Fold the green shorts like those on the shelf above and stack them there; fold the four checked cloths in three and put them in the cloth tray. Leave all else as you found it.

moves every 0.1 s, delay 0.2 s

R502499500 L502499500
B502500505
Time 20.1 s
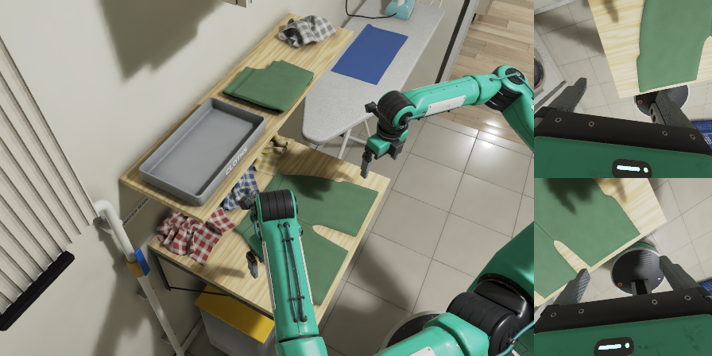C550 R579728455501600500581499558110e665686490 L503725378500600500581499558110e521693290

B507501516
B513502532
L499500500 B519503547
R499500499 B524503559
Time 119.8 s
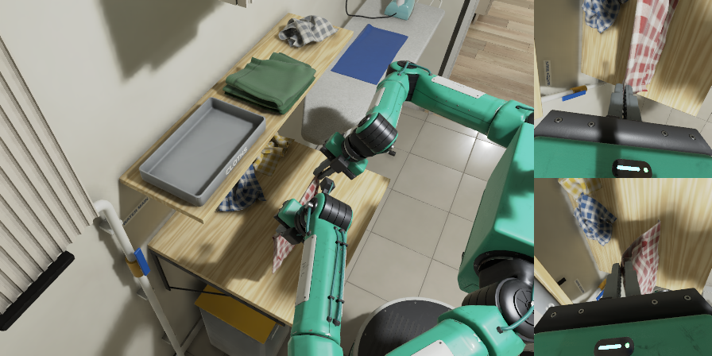C550 R532711434447584514573553457007e599691507 L507711391462584539573553458003e517663278

L501499500
hold
hold
hold
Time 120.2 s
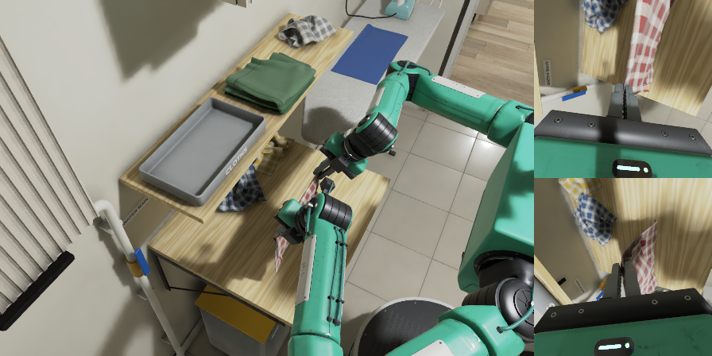C550 R532711434447584514573553457007e599691507 L507711391462584539573553458003e517663278

hold
hold
hold
hold
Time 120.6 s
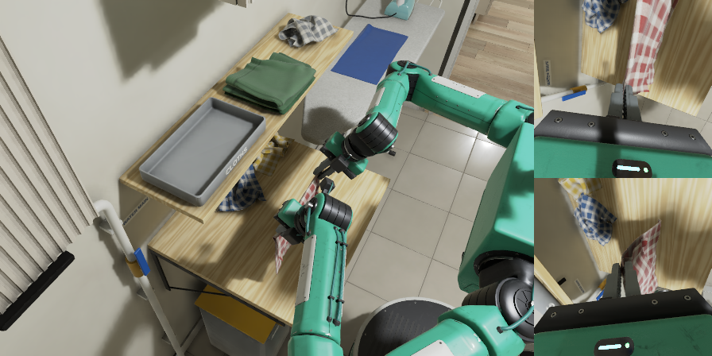C550 R532711434448584514573553457007e599691507 L507711391462584539573553458003e517663278

hold
hold
hold
hold
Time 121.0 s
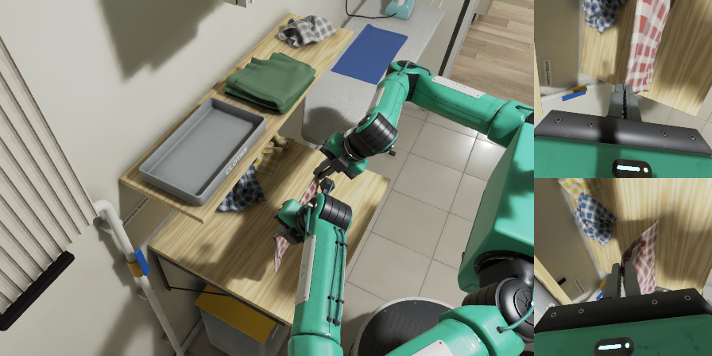C550 R532711434448584514573553457007e599691507 L507711391462584539573553458003e517663278

hold
hold
hold
hold
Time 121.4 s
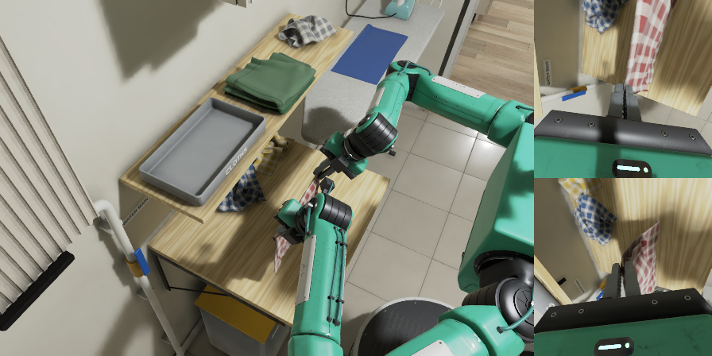C550 R532711434448584514573553457007e599691507 L507711391462584539573553458003e517663278

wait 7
R501495500500500501500 L501495500500500501500
R501491500501500502500 L501490500501500502500
R501486499502500503500 L501485500502500503500
R501481499502500504500e498481500 L501481499502500504500
R500476499503500505500e499470502 L500476499502500505500
R499473500503500506500e500471502 L499472500503500506500
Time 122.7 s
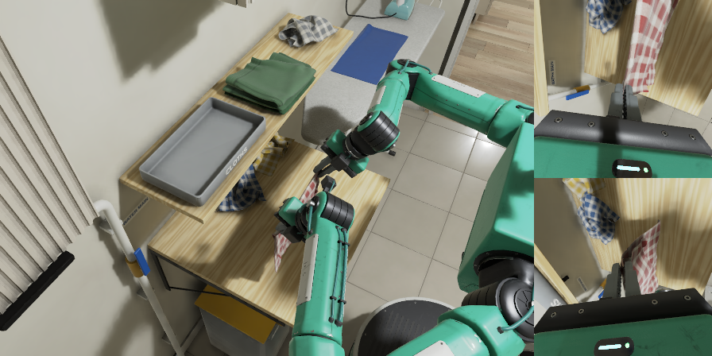C550 R531706433444582516571557458007e598687506 L507706391458581540571557459003e518661276

R499471499503500506500 L499471500503500506500
R498471499503500506500 L498471499503500506500
R497471499504500506500 L497471499504500507500
R497471500504500506500 L496470500504500507500
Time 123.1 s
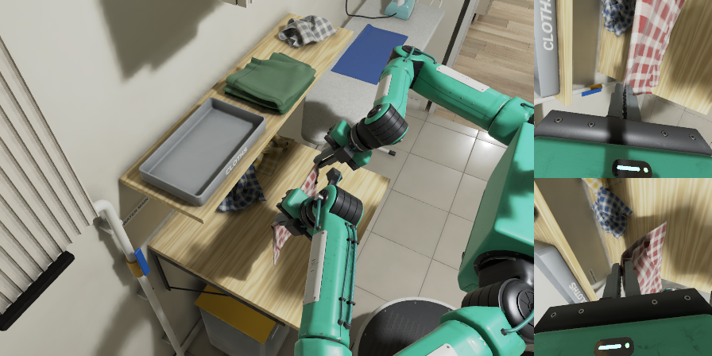C550 R530695433438576520566565461007e597676506 L505695390452576544566564461003e519659274

R497470500504500507500e502475500 L497470500503500506500
R496470501503500507500e505468500 L497470501503500506500
R496470501503500507500e504473499 L496470501504499507500
R496471501504500506500 L495470501504499507500
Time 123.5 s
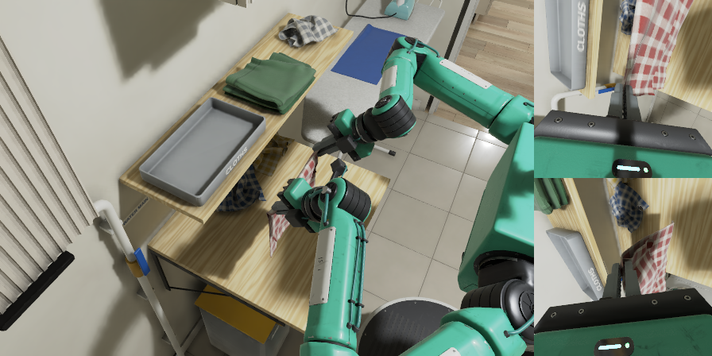C550 R528684433432569524560572465008e598665505 L503684390446570547561571464003e521657273

R495471500504500506500 L495471500503500507500
R494471501503500506500 L495472501503500506500e502494498
R494471501503500506500 L494471501503500506500e503492499
R494471501503500506500 L494471502503500506500e502493500
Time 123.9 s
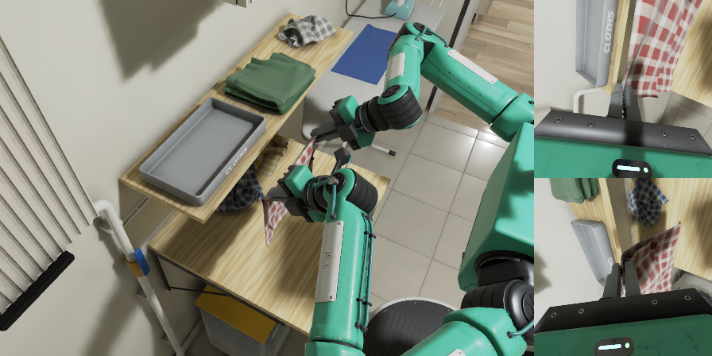C550 R525672433426562527554578469008e598657503 L501672390440562550554578468003e522654272

R494472501503500505500 L493471502503500505500e501494501
R492472502503500505500 L492472502503500505500
R491473502503500505500 L491472502503500505500
R490473503502500505500 L491473502503500505500
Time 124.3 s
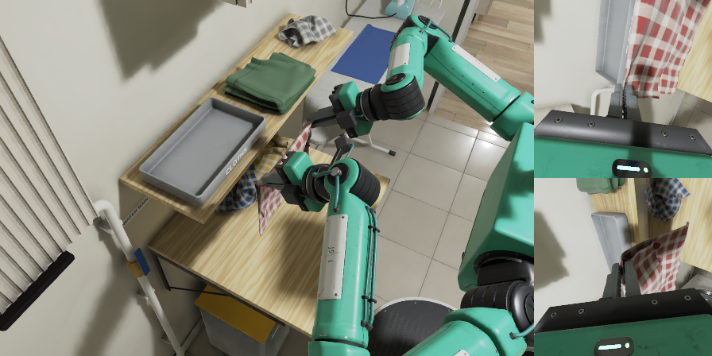C550 R521659433421554530547584473008e598651501 L497659391435554553547584473003e523651272

R489473504502500505500 L489473503503500505500
R488474505503500506500 L488475505503500505500
R486477507504500507500 L485477507503500506500
R484480509504500506500 L483479509503500507500
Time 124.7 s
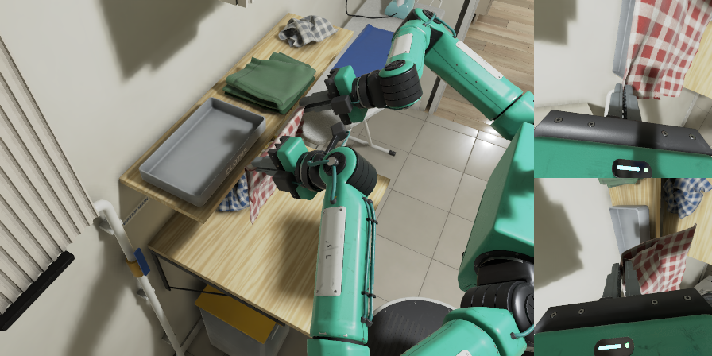C550 R516648435418547532541588476008e598646499 L491648392431547556541588476003e523650273

R481485511502500504500 L481485511
R480489513 L480490512e495495512
R479493514 L479493513500500500500e495494513
R479494514499499499500 L479494514500500499500
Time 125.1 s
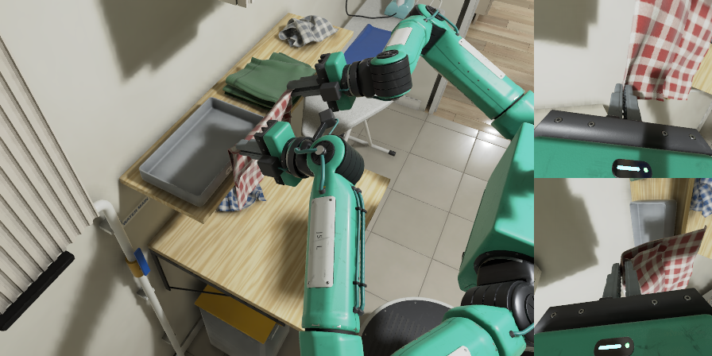C550 R508642438415541533536591479008e598645499 L484642396429541557536591479003e521648278

R479496514 L479496514
R479497514499500499500 L478497513500500499500
R479499514499500498500 L479499513499500498500
R479502513498500497500 L479502513498500497500
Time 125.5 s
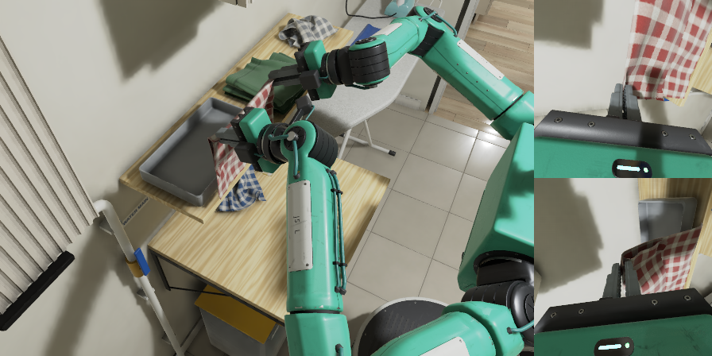C550 R499640444416543532537590479008e597646498 L474640402429542557537590478003e518647284

R480507513498500497500 L481507513497500496500
R482512512497500496500 L482510512497500496500e493498517
R483514512497500495500 L483514512498500496500e494499516
R483515511497500496500 L483516511498500496500
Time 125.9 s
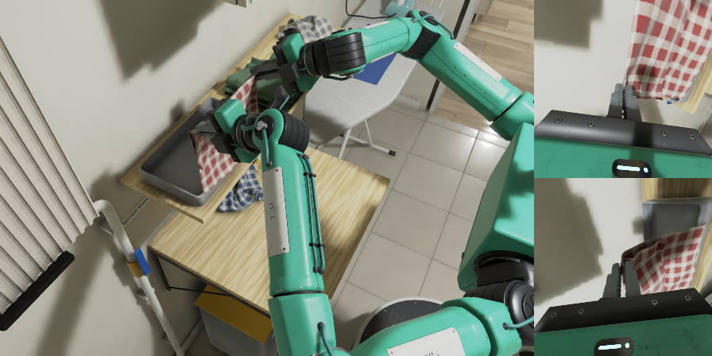C550 R489642449418548531542588476008e594648496 L464642407432548555542587475003e515646291

R484517511498500496500 L484517510497500496500
R484517511498500496500 L484516510497500496500
R484516511498500496500 L484516511498500495500
R484515511497500496500 L483516511498500495500
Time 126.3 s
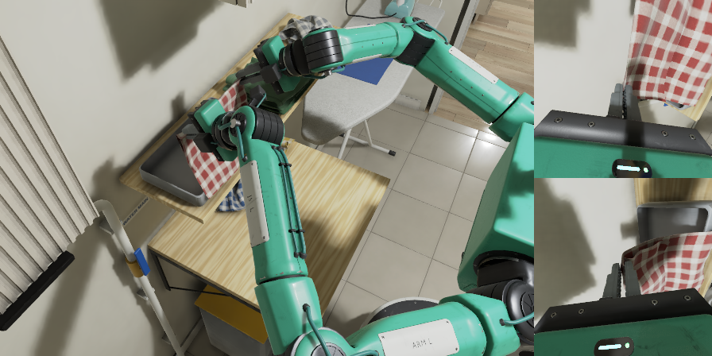C550 R480651455422555529548583472008e592652494 L455650412436555553548583472003e513647297

R483515511497500496500 L483515511497500496500
R483514511497500496500 L483515511497500496500
R483513512498500496500 L483513511498500496500
R483513512498500496500 L483513512498500496500e495500523
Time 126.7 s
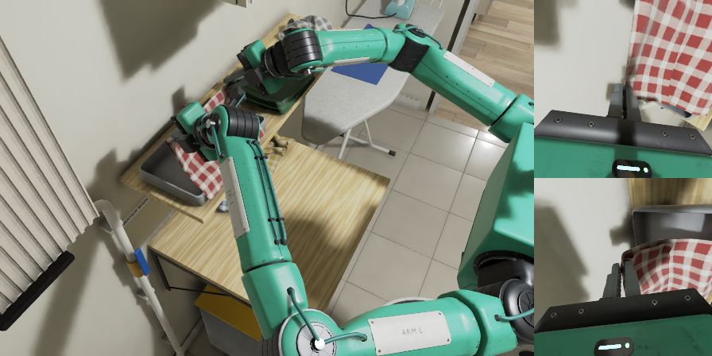C550 R473657459425561527553579469008e588655491 L448657416439561551553579469003e510649304

R482513512497500496500 L482512511497499496500e495500526
R482512512497500496500 L482512512497499495500e495503528
R481511512497500495500 L482512512497500495500
R481510512498500496500 L482510512497500496500
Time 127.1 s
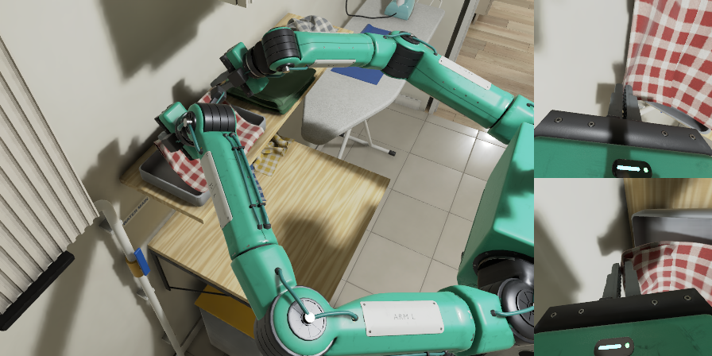C550 R464663464429566525558574466007e584657486 L440663421443567548558574466003e508649314

R484508511498500497500 L484508510498500497500
R488506509498500497500 L487506509499500497500
R492503507 L491503507499500498500
R495501505500500499500 L495502504499500499500
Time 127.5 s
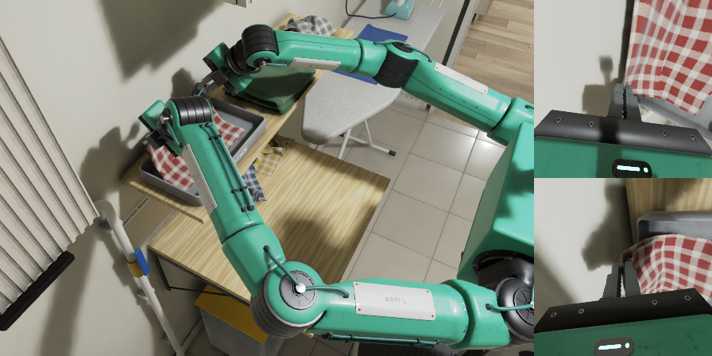C550 R455668469434572522563568463007e579657477 L431668426448572546563569463003e507651324

R499500503 L498501502499500499500
hold
hold
hold
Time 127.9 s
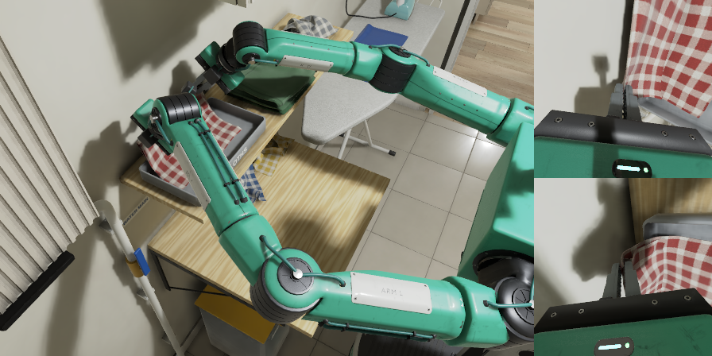C550 R453669470435573521564567463007e577657474 L429669427450574545564567463003e507651327

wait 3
R503499501
R503499501499500500500
hold
R503499500
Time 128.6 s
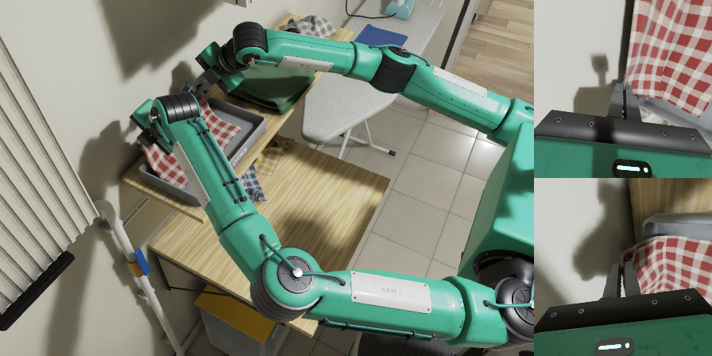C550 R453669470435573521564567463007e577657474 L429669427450574545564567463003e507651327

hold
R504500500 L504499499
R506501499 L505500498
R508502498500500499500 L507502498
R509503496 L508503497499500499500
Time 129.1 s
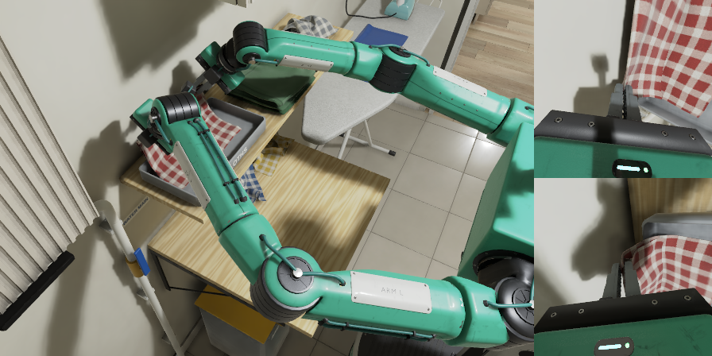C550 R454669470435573521564567463007e578657476 L429669427450574545564567463003e507651326

R510504496 L510504495
R511505495499500499500 L511504495
R512506495 L512505495500500499500
R513506494499500499500 L512506495e500500494
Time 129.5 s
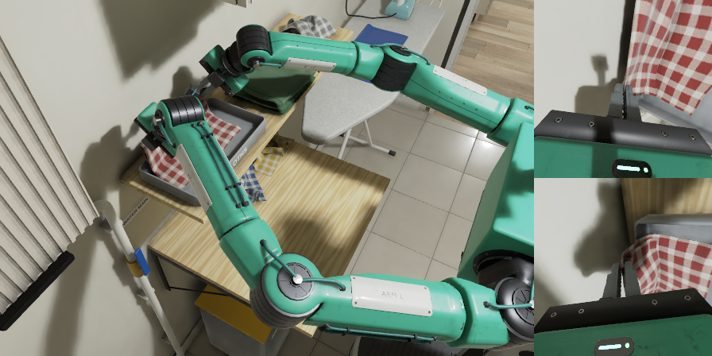C550 R457671468436574521565566463007e579658479 L432671425450574545565566462003e507652323

R513506495 L512506494499500499500
R512506495499500499500 L512505495499500499500
R511506495 L511506495
R511506495500500498500 L511507495499500499500
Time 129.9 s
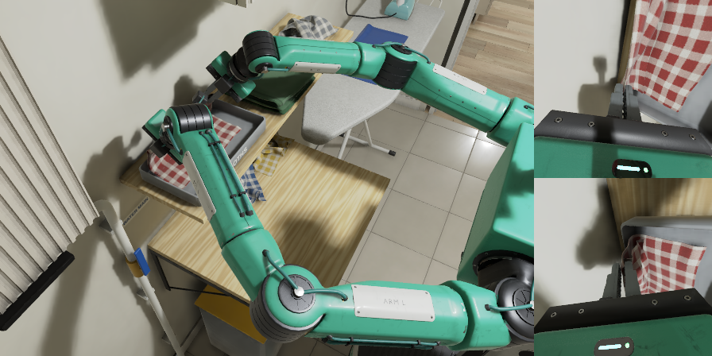C550 R462674466437575520566565462007e581661484 L437674423451575544566565462003e507652318

R511507495 L511507495499500499500
R512507495499500499500 L511506495
R512507495 L511506495500500499500
R511506495499500499500 L512507495499500499500
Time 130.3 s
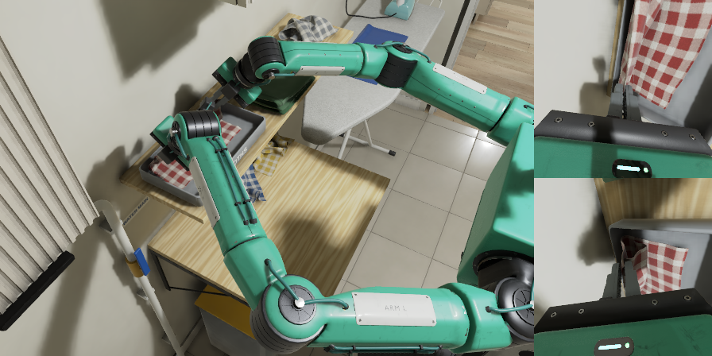C550 R465677463439576520567564462007e583662487 L440677421452576543567564461003e507653314

R511507495 L511507495499500499500
R511507495 L510507495
R511507496499500499500 L511507495500500499500
R511507496 L511507495499500499500
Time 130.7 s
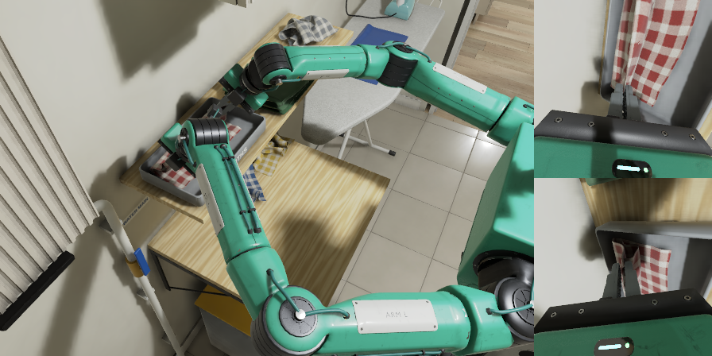C550 R470681461439577519568563461007e585664490 L445681418453577543567563461003e507654310

R511508495499500499500 L510507495499500499500
R511508495 L511507496499500499500
R510508496499500498500 L511507495499500498500
R510507496 L510507495
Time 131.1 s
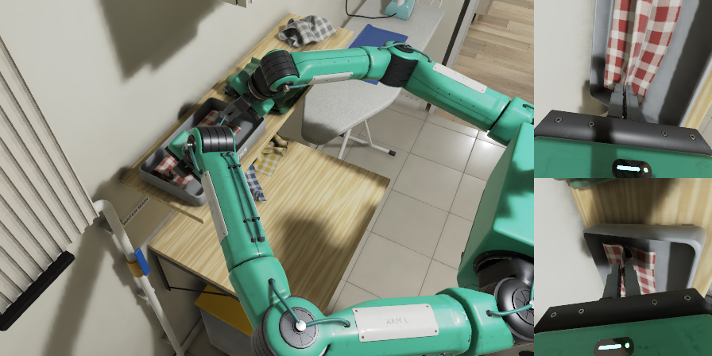C550 R473684459440578518568561460007e586666492 L448684416454578542568561461003e508656307

R509507495 L509506496499500499500e501500496
R508506496500500499500 L508505497499500499500
R507504498 L506503498
R506502500499500499500 L505503499
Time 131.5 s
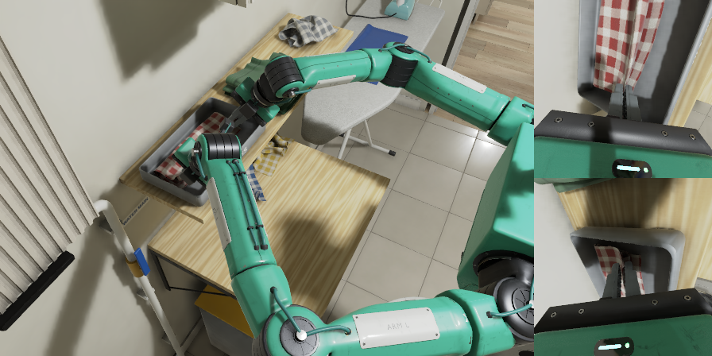C550 R476687457442579518570560460007e587668493 L451687414456580541570560460003e508656305

R503501500
L502499500
R502499500
hold
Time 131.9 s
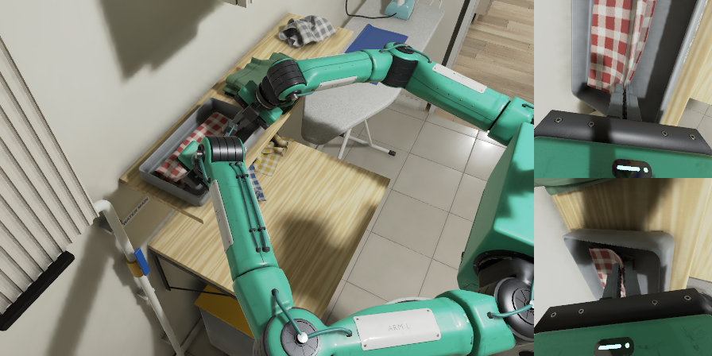C550 R478689456443580517570559460007e587668494 L453688414456580541570559460003e508656304

hold
R503500499 L503500499499500499500
R504501499499501499500 L505501498499500498500
R505502499499501498500 L506501498499500498500
R505501498499500498500 L505501498499500498500
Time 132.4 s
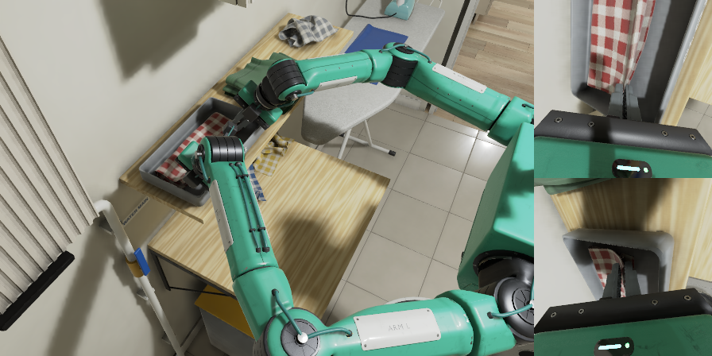C550 R478689456443580517570558460007e587668494 L453689413457581541571558459003e508656304

R504500499499500499500 L504500499
hold
L502499500
hold
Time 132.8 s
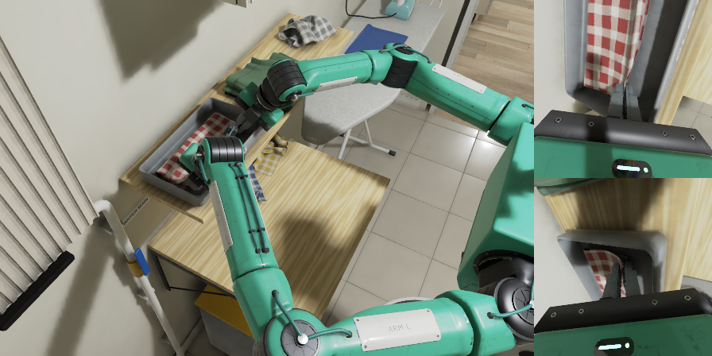C550 R479689455445582516571556458007e587668494 L454690413459582540572556459003e508656304

R502499500500500500513 L501499500500500500517
hold
hold
hold
